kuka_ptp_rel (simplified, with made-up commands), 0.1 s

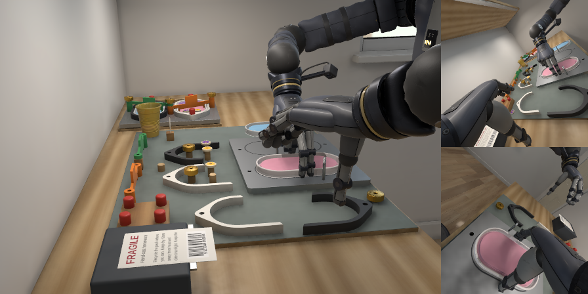R joints 72 21 -86 98 82 -54 -16, 449 78 41, 1 0 -100, 1 100 0, 96, tips 15 -10 123, 24 103 125, 6 103 125, -10 42 56, -22 42 51. L joints 39 76 -38 87 135 -62 -71, 519 369 149, 19 -36 -91, -43 81 -41, 96, tips 15 12 123, 21 -106 124, 4 -106 125, -13 -107 122, -28 -104 102. Torso joints 640. Base. Camera 682 869 360, -8 -94 -33, -99 10 -3

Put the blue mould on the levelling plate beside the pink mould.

R: SET_index({index_x 0.1, index_y 1.4, index_z -0.1})
R: SET_ring({ring_x 0.0, ring_y -0.5, ring_z 2.0})
R: SET_little({little_x -0.2, little_y -0.5, little_z 1.5})
